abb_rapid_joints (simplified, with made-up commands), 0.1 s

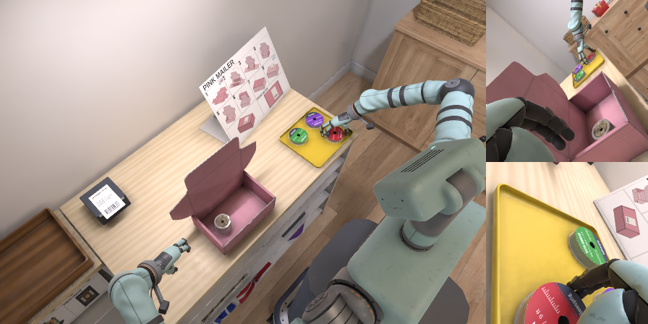R joints 55 88 -86 91 150 -29 -63, 444 -423 19, 0 0 -100, 71 70 0, 81, tips 13 -9 104, 17 88 105, 3 89 105. L joints 21 74 -2 94 150 -95 -36, 431 362 203, 7 -25 -97, -24 94 -26, 47, tips 13 -10 105, 18 -69 105, 4 -70 105. Torso joints 270. Base. Camera 102 430 1131, 39 -37 -84, -71 -70 -2
T_ROB_R: MoveAbsJ [54.6,88.4,-85.9,90.8,149.9,-29.0,-63.5], v10, fine, tool0;
T_ROB_R: g_MoveTo 80.6;
T_ROB_R: Set_thumb [13.0,-9.0,103.6];
T_ROB_R: Set_index [17.3,87.9,104.6];
T_ROB_R: Set_middle [3.2,88.5,105.1];
T_ROB_L: MoveAbsJ [20.6,73.8,-2.3,93.6,150.2,-94.7,-35.8], v10, fine, tool0;
T_ROB_L: g_MoveTo 47.4;
T_ROB_L: Set_thumb [12.9,-9.5,104.8];
T_ROB_L: Set_index [17.8,-69.5,105.3];
T_ROB_L: Set_middle [3.8,-69.5,105.3];
Set_torso [270.1];
Set_base [0.0,0.0,0.0];

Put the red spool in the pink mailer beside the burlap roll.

T_ROB_R: MoveAbsJ [54.4,88.3,-85.8,90.7,149.9,-28.9,-63.6], v20, fine, tool0;
T_ROB_R: g_MoveTo 72.3;
T_ROB_R: Set_thumb [13.0,-1.5,104.2];
T_ROB_R: Set_index [17.3,82.9,105.6];
T_ROB_R: Set_middle [3.2,84.3,105.1];
T_ROB_L: g_MoveTo 47.9;
T_ROB_L: Set_thumb [13.0,-9.2,104.8];
T_ROB_L: Set_index [17.7,-69.8,105.3];
T_ROB_L: Set_middle [3.9,-69.5,105.3];
Set_base [0.0,-0.1,0.0];
